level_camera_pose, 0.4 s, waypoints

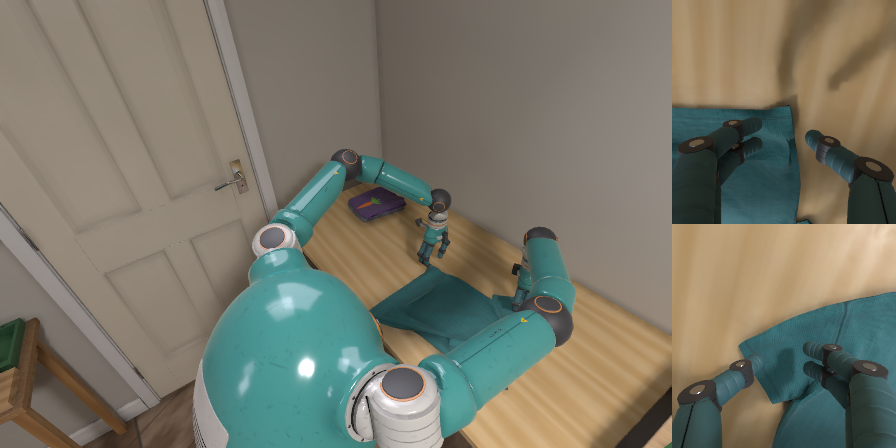R 444 853 689, 1 100 0, -59 0 -81, 40, tips 0 -29 146, 12 27 146, -12 27 146. L 231 835 889, -2 100 0, 83 1 56, 44, tips 0 31 145, 12 -30 147, -12 -30 147. Base. Camera 1654, -7 59 80, 99 12 0
R611713422501600500441500419040t500500500i500500500m500500500 L558709472498600500583501556044t500500500i500500500m500500500 B500500500

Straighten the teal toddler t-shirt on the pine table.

R611714422501600500441501420040m500499500 L558710472498600501583501556044
